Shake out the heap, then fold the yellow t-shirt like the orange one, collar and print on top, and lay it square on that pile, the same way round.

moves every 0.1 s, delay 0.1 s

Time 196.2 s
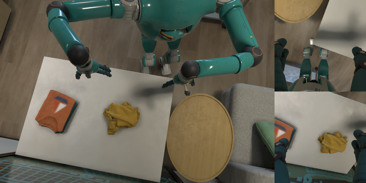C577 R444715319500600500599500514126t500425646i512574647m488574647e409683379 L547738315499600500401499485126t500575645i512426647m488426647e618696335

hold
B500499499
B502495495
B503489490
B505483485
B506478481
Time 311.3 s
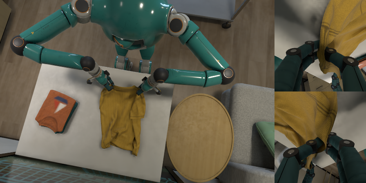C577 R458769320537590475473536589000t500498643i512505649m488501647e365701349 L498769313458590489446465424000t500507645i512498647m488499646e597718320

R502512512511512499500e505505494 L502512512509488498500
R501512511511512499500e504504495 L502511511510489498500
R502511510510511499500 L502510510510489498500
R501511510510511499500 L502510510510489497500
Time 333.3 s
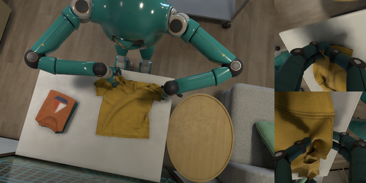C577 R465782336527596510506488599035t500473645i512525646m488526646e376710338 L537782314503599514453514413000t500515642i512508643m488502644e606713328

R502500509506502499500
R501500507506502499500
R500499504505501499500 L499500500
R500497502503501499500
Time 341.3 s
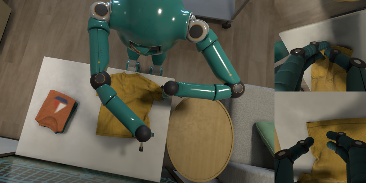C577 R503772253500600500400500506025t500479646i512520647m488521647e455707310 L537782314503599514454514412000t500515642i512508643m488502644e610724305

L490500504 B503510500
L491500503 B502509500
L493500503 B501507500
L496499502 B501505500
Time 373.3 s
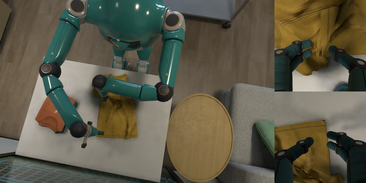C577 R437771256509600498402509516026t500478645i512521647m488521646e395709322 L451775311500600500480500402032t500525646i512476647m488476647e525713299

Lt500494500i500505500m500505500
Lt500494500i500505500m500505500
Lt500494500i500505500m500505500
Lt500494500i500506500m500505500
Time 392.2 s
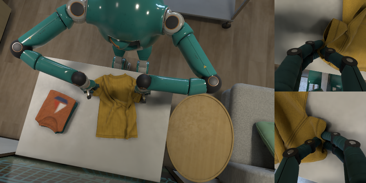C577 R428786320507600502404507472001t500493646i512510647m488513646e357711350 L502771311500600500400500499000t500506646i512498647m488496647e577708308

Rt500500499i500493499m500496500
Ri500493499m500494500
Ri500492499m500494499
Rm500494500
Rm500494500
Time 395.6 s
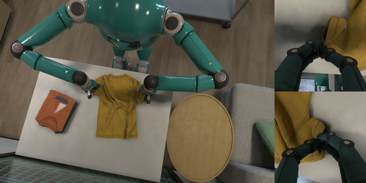C577 R429786320507600502404507472000t500492646i512503647m488505647e358710349 L509775311494600500401494511000t500506645i512498647m488496647e587707314

R500498500 L519508501500509505500
R500498500 L519507501500508505500
R500498500 L519506501500508504500
L519506502500508503500
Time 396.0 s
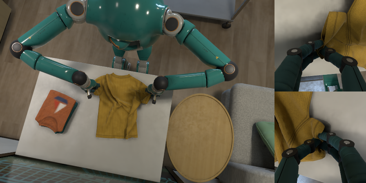C577 R428785320507600502404507472000t500492646i512503647m488505647e358710349 L517778311488599501404488524000t500506645i512498647m488496647e597705323

R499499501 L519506502500508504500
R498499502 L519506502500508504500
R498499502 L517505502500507503500
L514504502500506502500
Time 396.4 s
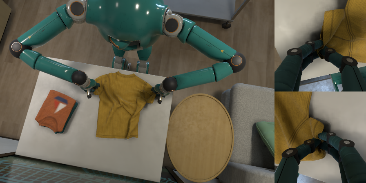C577 R428784321507600502404507472000t500492646i512503647m488505647e358709350 L525781312482598502408483535000t500506645i512498647m488496647e604702332

R499500501 L510503501500504502500
L507502501
L504501501500501501500
hold
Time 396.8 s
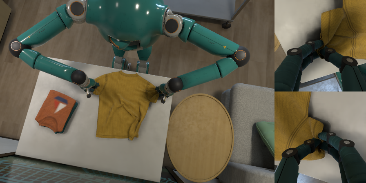C577 R428784321507600502404507472000t500492646i512503647m488505647e357709350 L530782312480598503411480541000t500506645i512498647m488496647e607700337

hold
hold
hold
hold
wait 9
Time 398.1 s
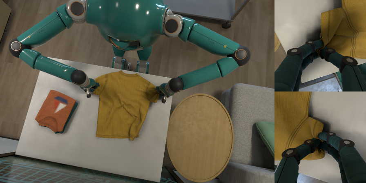C577 R428784321507600502404507472000t500492646i512503647m488505647e357709350 L530782312479598503411480541000t500506645i512498647m488496647e607700337

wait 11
L499498500500500499500
R500499500500500499500 L498496500
L497492500499498499500
R499500500499500498500 L496489501499497498500
R499500500499500497500 L493487501499497497500
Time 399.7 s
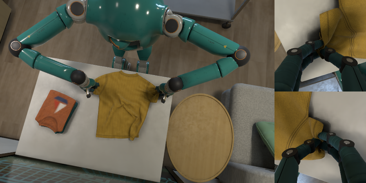C577 R428784321508600502404508472000t500492646i512503647m488505647e357709351 L529780312480598503410481540000t500506645i512498647m488496647e607699337

R499500500500500497500 L490485501499496496500
R500500500500500497500 L488484501499496496500
R500500500499500497500 L487485501500496496500
R499499500499500497500 L486487501499495496500
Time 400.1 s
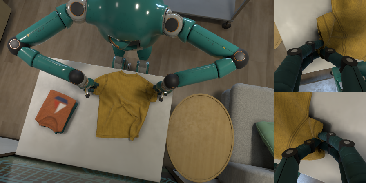C577 R428784321512599501405512472000t500492646i512503647m488505647e355709353 L526774313485599500407486535000t500506645i512498647m488496647e604699333

R499499500499500497500 L485488502499495496500e485501481
R499500500500500496500 L483489502499494495500e480500477
R500501500500500496500 L480489502498494494500
R499500499499500497500 L477490503498493494500
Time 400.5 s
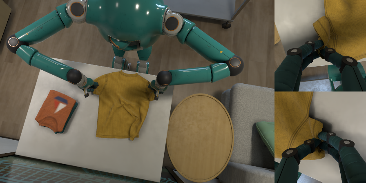C577 R428784321517599500405516472000t500492646i512503647m488505647e353709356 L520769314492600498404493528000t500506645i512498647m488496647e598700324

R499500500499500497500 L476491504498493494500
R500500500499500497500 L475492503498493494500
R500500500499500497500 L475494503499493494500
R499500500499500496500 L475496504499493494500
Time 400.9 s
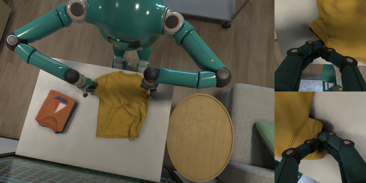C577 R427784321521598499406520472000t500492646i512503647m488505647e352709358 L510764315501600495402502518000t500506645i512498647m488496647e583702312

R499500500500500496500 L476498504498493494500
R500500500500500496500 L477501504498493494500
R499500500499500497500 L478504504498493494500e460500486
R499500500499500497500 L477507504498493494500
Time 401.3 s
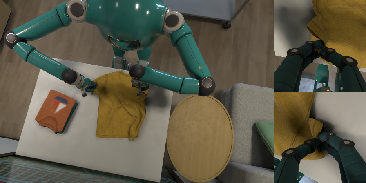C577 R427784321527596499407525472000t500492646i512503647m488505647e351709361 L500764316511599493401511507000t500506645i512498647m488496647e566703303

R500500500499500497500 L477508504498493494500
R500500500499500496500 L478510504498493494500
R500500500500500496500 L480511503498492494500
R499500500500500497500 L481512503498493494500
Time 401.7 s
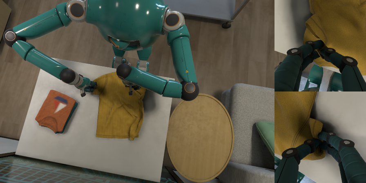C577 R428784321531595497409529471000t500492646i512503647m488505647e349708363 L490767318521598492402521496000t500506645i512498647m488496647e548705299

R499500500499500497500 L483512503498493495500e468499499
R499500501499500497500 L485513503498494496500e472492500
R500500500500500497500 L486513502499495496500e474497501
R500500500500500498500 L487514502499496496500
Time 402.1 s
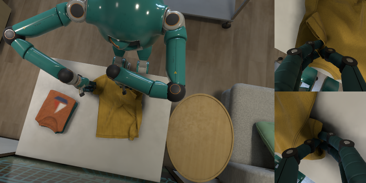C577 R427784321536593497410533471000t500492646i512503647m488505647e348708366 L483772319529595493405528486000t500506645i512498647m488496647e535705298

R500500500499500498500 L489515502499496497500
R500500500499500498500 L491514502499496498500
R500500500500500498500 L493512502499497498500
L495509501499498498500
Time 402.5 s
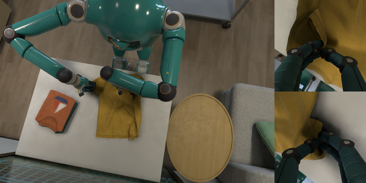C577 R427784321539592496411536471000t500492646i512503647m488505647e347708367 L478778320535594494408533480000t500506645i512498647m488496647e526708299

L497506500
L498503500500499500500
R500500500
hold
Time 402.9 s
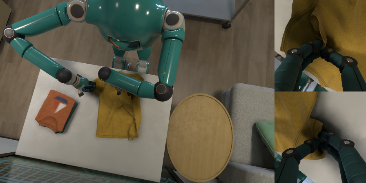C577 R427784321540592496412537471000t500492646i512503647m488505647e347709367 L477781320537593494409535477000t500506645i512498647m488496647e523710299

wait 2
R500500500500500499500 L499500500500500498500
R500500500499500498500 L497500500499500497500
R499500500499500497500 L494500500498499496500e484496504
R499500500499500496500 L492501500498499494500e480493505
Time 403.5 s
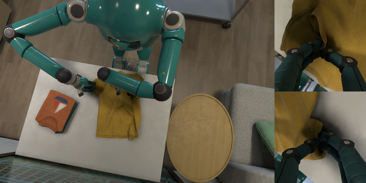C577 R427784321541591496412538471000t500492646i512503647m488505647e347709368 L476781320539592494410536477000t500506645i512498647m488496647e522710299

R499501500499500496500 L491501500499499493500e477493506
R499501500499500496500 L492501500499499493500e477494507
R499500500499500496500 L492500500498499494500e479493507
R500500500499500496500 L492501499498499494500e479493508
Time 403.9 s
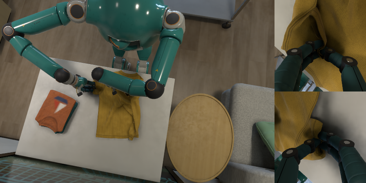C577 R427784321546589495414543471000t500492646i512503647m488505647e346708370 L473782321547588492414544475000t500506645i512498647m488496647e512707302

R500501500500500497500 L493502500498499495500e482495507
R499499499500500498500 L495500500499499497500e487494506
L498500500
R500500500500500499500
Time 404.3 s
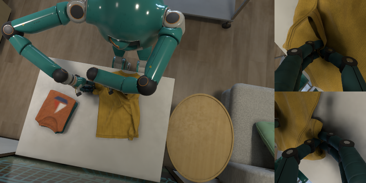C577 R427784321550586494417546470000t500492646i512503647m488505647e346708372 L470782320554584491418550473000t500506645i512498647m488496647e505705305

hold
L500500500
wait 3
Lt500473483i500521487m500520488
L499499500t500491493i500505494m500505495
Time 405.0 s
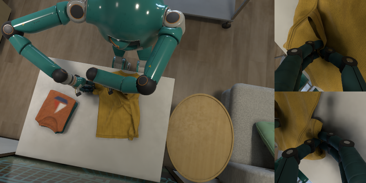C577 R427784321551586494417547470000t500492646i512503647m488505647e346708372 L470782320553584491418550473000t500506645i512498647m488496647e505704305

L498498500t500510499i500487499m500488499
L498498500t500516501i500482500m500484501
L498497501t500518502i500480501m500482502
L498497501t500511501i500488501m500490501
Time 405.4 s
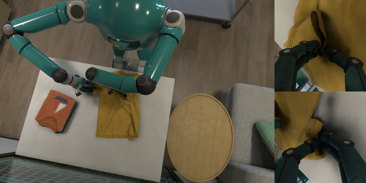C577 R427784321551586494417547470000t500492646i512503647m488505647e346708372 L469781320554584491418550473014t500516645i512486646m488485646e504704305

L498496500t500504500i500496500m500496500e496494502
L497496500t500499500e494490503
L497494501t500499500i500501500m500501500e494489503
L497493501e495490503
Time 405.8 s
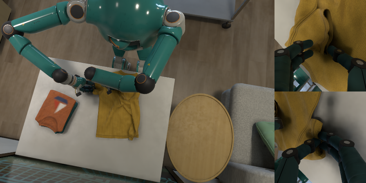C577 R427784321551586494417547470000t500492646i512503647m488505647e346708372 L468779321554584491418550472027t500523645i512478647m488478647e503702306

L496491500
L497491500
L499491500500501502500
L501489499501502504500
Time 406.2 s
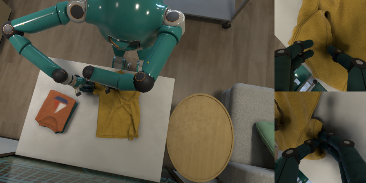C577 R427784321551586494417547470000t500492646i512503647m488505647e345708372 L467776321553584491417549473026t500522645i512479647m488479647e502698307

L506487495502503506500
L510486492502503508500
L515485488503503508500
L518485486503504508500
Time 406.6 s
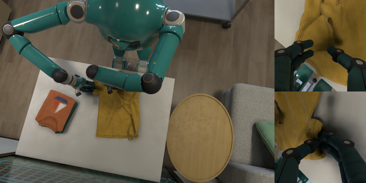C577 R427784321551586494417547470000t500492646i512503647m488505647e345709372 L470770318544589491412541478026t500522645i512479647m488479647e509693304

L521485483503504509500
L522486481503504509500
L523488480503503508500
L524490479503503508500
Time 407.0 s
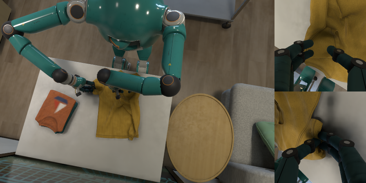C577 R427784321551586494417547470000t500492646i512503647m488505647e345709372 L478764311532595493406530485026t500522645i512479647m488479647e528689300

L524494478503504508500
L524497478502504507500
L524499476502504506500
L525500473502504506500
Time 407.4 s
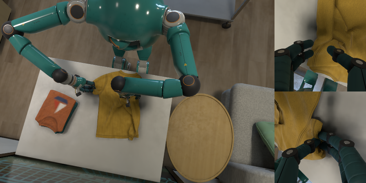C577 R427784321551586494417547470000t500492646i512503647m488505647e345709372 L490762300519598495402519492026t500522645i512479647m488479647e551688301

L526500470502504505500
L527500468502505505500
L529500466502505505500
L530500464502504505500
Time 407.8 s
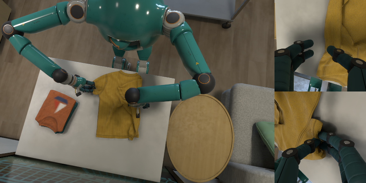C577 R427784321551586494417547470000t500492646i512503647m488505647e345709372 L499762289512599497401512498026t500522645i512479647m488479647e563690304

L531500461502504505500
L532501459501505505500
L533501458501505505500
L532500460502504505500
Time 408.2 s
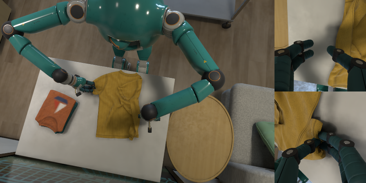C577 R427784321551586494417547470000t500492646i512503647m488505647e346708372 L513762272504600499400504505026t500522645i512479647m488479647e574693308

L521500475
L507500492500501501500
hold
hold
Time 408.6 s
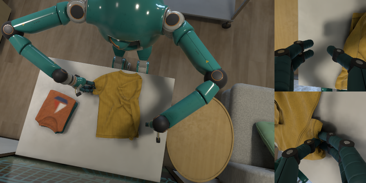C577 R427784321551586494417547470000t500492646i512503647m488505647e345709372 L520762263500600501400500508026t500522645i512479647m488479647e577695309

R501498500500500501500
R502495500501501502500
R504491500502503504500
R505488499502504505500 L500500500
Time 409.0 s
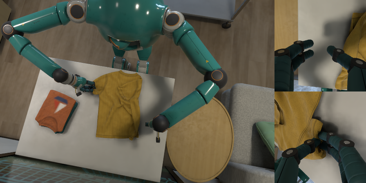C577 R428783321549587495416545472000t500492646i512503647m488505647e346708372 L520762263500600500400500508026t500522645i512479647m488479647e577694309

R507486499502505506500
R509484499503506508500
R512484498503506509500
R513485498503507508500e512493477
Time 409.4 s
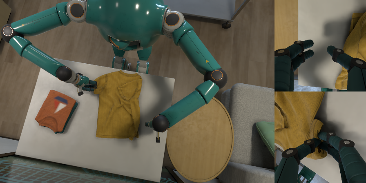C577 R431777321538592494409537480000t500492646i512503647m488505647e348706367 L520762263500600500400500508026t500522645i512479647m488479647e577694309

R513487498504507508500
R514488498504507508500
R517490498503507509500
R518490497503507509500
